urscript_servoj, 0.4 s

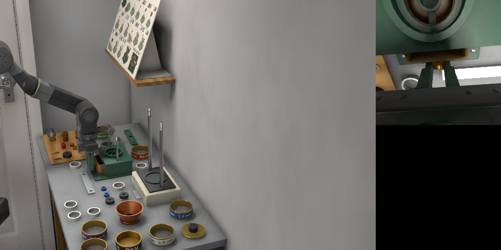R joints 55 33 88 0 59 1, 284 -429 27, 0 0 -100, -83 -56 0, 18. Torso joints 273. Base. Camera -1303 -1129 989, 89 18 -42, 21 -98 2
servoj([0.9527, 0.5844, 1.5282, -0.0005, 1.0284, 0.0245])
rq_move(212)
set_torso([0.273])
set_base([0.000, 0.000, 0.0000])

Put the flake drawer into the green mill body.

servoj([0.9546, 0.6298, 1.4500, -0.0004, 1.0610, 0.0224])
rq_move(255)
set_base([0.000, 0.000, 0.0001])
